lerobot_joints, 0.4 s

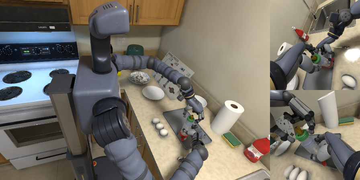R joints 27 36 -39 94 89 -38 22, 541 -51 1021, -19 86 -47, 98 21 0, 40, tips 15 20 124, 23 74 125, 6 75 125, -10 43 56, -22 42 51. L joints 80 22 -82 99 61 -64 36, 538 -49 1108, -1 0 -100, -72 69 0, 50, tips 15 -14 124, 24 -79 125, 6 -79 125, -10 -40 66, -21 -39 60. Torso joints 831. Base. Camera 50 -524 1719, 21 77 -61, 98 -20 9
{"right_j1.pos": 27.0, "right_j2.pos": 35.5, "right_j3.pos": -38.9, "right_j4.pos": 93.6, "right_j5.pos": 88.8, "right_j6.pos": -38.4, "right_j7.pos": 22.5, "right_grip.pos": 41, "right_thumb_x.pos": 14.5, "right_thumb_y.pos": 19.7, "right_thumb_z.pos": 124.2, "right_index_x.pos": 23.4, "right_index_y.pos": 73.8, "right_index_z.pos": 125.4, "right_middle_x.pos": 6.1, "right_middle_y.pos": 74.9, "right_middle_z.pos": 125.5, "right_ring_x.pos": -10.5, "right_ring_y.pos": 42.7, "right_ring_z.pos": 56.1, "right_little_x.pos": -22.2, "right_little_y.pos": 42.2, "right_little_z.pos": 50.8, "left_j1.pos": 79.8, "left_j2.pos": 21.7, "left_j3.pos": -82.2, "left_j4.pos": 98.6, "left_j5.pos": 60.9, "left_j6.pos": -64.4, "left_j7.pos": 35.9, "left_grip.pos": 52, "left_thumb_x.pos": 14.6, "left_thumb_y.pos": -13.7, "left_thumb_z.pos": 124.1, "left_index_x.pos": 24.0, "left_index_y.pos": -79.0, "left_index_z.pos": 125.1, "left_middle_x.pos": 5.9, "left_middle_y.pos": -79.2, "left_middle_z.pos": 125.2, "left_ring_x.pos": -9.8, "left_ring_y.pos": -40.4, "left_ring_z.pos": 65.7, "left_little_x.pos": -21.4, "left_little_y.pos": -39.2, "left_little_z.pos": 59.6, "t1.pos": 830.5, "forward.pos": 0.0, "left.pos": 0.0, "turn_left.pos": 0.0}

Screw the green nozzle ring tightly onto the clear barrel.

{"right_j1.pos": 27.0, "right_j2.pos": 35.5, "right_j3.pos": -38.9, "right_j4.pos": 93.6, "right_j5.pos": 88.8, "right_j6.pos": -38.4, "right_j7.pos": 22.5, "right_grip.pos": 26, "right_thumb_x.pos": 16.3, "right_thumb_y.pos": 39.6, "right_thumb_z.pos": 119.2, "right_index_x.pos": 22.4, "right_index_y.pos": 64.1, "right_index_z.pos": 124.2, "right_middle_x.pos": 5.9, "right_middle_y.pos": 65.5, "right_middle_z.pos": 123.1, "right_ring_x.pos": -10.7, "right_ring_y.pos": 43.0, "right_ring_z.pos": 56.1, "right_little_x.pos": -21.9, "right_little_y.pos": 42.3, "right_little_z.pos": 50.7, "left_j1.pos": 78.6, "left_j2.pos": 12.2, "left_j3.pos": -82.0, "left_j4.pos": 99.0, "left_j5.pos": 43.4, "left_j6.pos": -91.3, "left_j7.pos": 80.1, "left_grip.pos": 31, "left_thumb_x.pos": 14.7, "left_thumb_y.pos": -25.7, "left_thumb_z.pos": 124.1, "left_index_x.pos": 24.0, "left_index_y.pos": -67.0, "left_index_z.pos": 125.1, "left_middle_x.pos": 5.9, "left_middle_y.pos": -67.2, "left_middle_z.pos": 125.2, "left_ring_x.pos": -9.8, "left_ring_y.pos": -40.4, "left_ring_z.pos": 66.1, "left_little_x.pos": -20.7, "left_little_y.pos": -39.0, "left_little_z.pos": 59.3, "t1.pos": 830.3, "forward.pos": 0.2, "left.pos": 0.0, "turn_left.pos": 0.0}
